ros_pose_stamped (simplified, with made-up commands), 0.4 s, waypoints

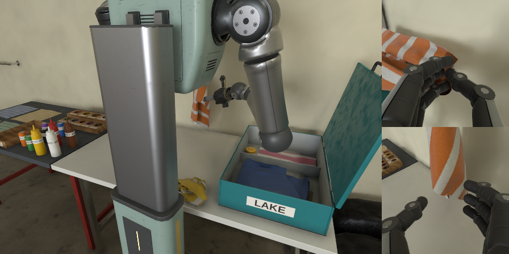R 515 79 287, 47 79 -40, 84 -53 -5, 57, tips 0 -38 145, 23 36 147, 0 37 147, -23 36 147. L 588 221 438, 82 8 -57, 57 5 82, 0, tips 0 8 144, 23 3 144, 0 -8 148, -23 3 144. Base. Camera -549 -420 648, 79 46 -41, 50 -86 -1
right_pose: {position: {x: 0.5146, y: 0.0789, z: 0.2865}, orientation: {x: -0.739, y: -0.391, z: -0.470, w: 0.284}}
right_gripper: {position: 0.0566}
right_thumb: {thumb_x: 0.0000, thumb_y: -0.0376, thumb_z: 0.1447}
right_index: {index_x: 0.0230, index_y: 0.0364, index_z: 0.1467}
right_middle: {middle_x: 0.0000, middle_y: 0.0367, middle_z: 0.1465}
right_ring: {ring_x: -0.0230, ring_y: 0.0360, ring_z: 0.1468}
left_pose: {position: {x: 0.5878, y: 0.2208, z: 0.4375}, orientation: {x: 0.596, y: 0.656, z: 0.343, w: 0.311}}
left_gripper: {position: 0.0000}
left_thumb: {thumb_x: 0.0000, thumb_y: 0.0085, thumb_z: 0.1443}
left_index: {index_x: 0.0230, index_y: 0.0030, index_z: 0.1440}
left_middle: {middle_x: 0.0000, middle_y: -0.0078, middle_z: 0.1483}
left_ring: {ring_x: -0.0230, ring_y: 0.0030, ring_z: 0.1442}
base: {forward: 0.0000, left: 0.0000, turn_left: 0.000}

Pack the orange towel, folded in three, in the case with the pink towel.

right_pose: {position: {x: 0.5103, y: 0.0902, z: 0.2885}, orientation: {x: -0.760, y: -0.281, z: -0.495, w: 0.313}}
right_gripper: {position: 0.0513}
right_thumb: {thumb_x: 0.0000, thumb_y: -0.0332, thumb_z: 0.1442}
right_index: {index_x: 0.0230, index_y: 0.0334, index_z: 0.1459}
right_middle: {middle_x: 0.0000, middle_y: 0.0341, middle_z: 0.1460}
right_ring: {ring_x: -0.0230, ring_y: 0.0329, ring_z: 0.1463}
left_pose: {position: {x: 0.5880, y: 0.2217, z: 0.4379}, orientation: {x: 0.596, y: 0.656, z: 0.343, w: 0.312}}
left_thumb: {thumb_x: 0.0000, thumb_y: -0.0023, thumb_z: 0.1386}
left_index: {index_x: 0.0230, index_y: 0.0036, index_z: 0.1433}
left_middle: {middle_x: 0.0000, middle_y: 0.0040, middle_z: 0.1430}
left_ring: {ring_x: -0.0230, ring_y: 0.0043, ring_z: 0.1434}
base: {forward: 0.0000, left: 0.0006, turn_left: 0.001}
